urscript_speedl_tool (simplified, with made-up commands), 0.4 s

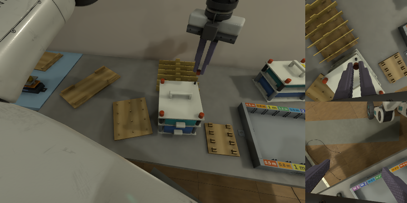R 497 277 -51, 0 100 0, -69 0 72, 128. L 161 309 387, 0 100 0, 86 0 -50, 14. Base. Head 29 52. Camera 495, 0 78 62, 100 0 0

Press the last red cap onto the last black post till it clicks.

right: speedl(in_tool([0.000, 0.000, 0.000, 0.00, 0.00, 0.00]), a=5)
right: rq_move(0)
left: speedl(in_tool([0.001, 0.000, 0.013, 0.00, 0.00, 0.00]), a=5)
left: rq_move(255)
set_base([0.000, 0.000, 0.000])
set_head([0.00, 0.00])
